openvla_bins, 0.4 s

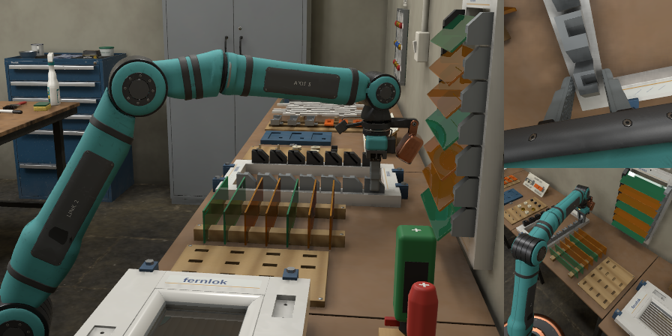R 295 36 1521, 1 97 26, 15 -26 95, 38. Base. Camera 483, -1 -97 -26

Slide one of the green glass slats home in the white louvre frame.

124 99 118 128 124 127 88 128 128 128
